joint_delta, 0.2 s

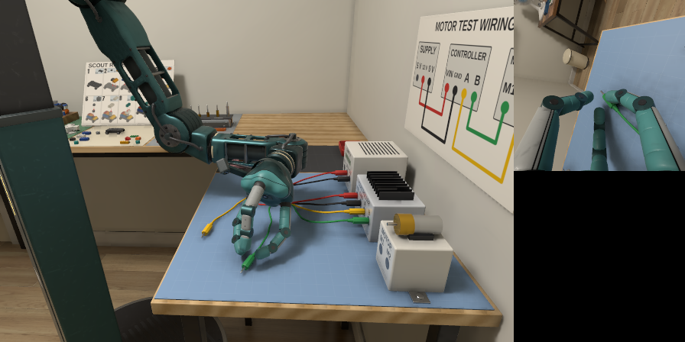R joints 58 20 69 -92 -99 -89, 87 -436 35, -73 -31 -62, 57 24 -79, 22, tips 0 -19 152, 17 10 153, -17 10 152. Torso joints 641. Base. Camera -211 -781 364, 63 68 -39, 72 -69 -3

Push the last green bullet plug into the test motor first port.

R501498477506501527499t500500500i499500500m501499500 B500500500
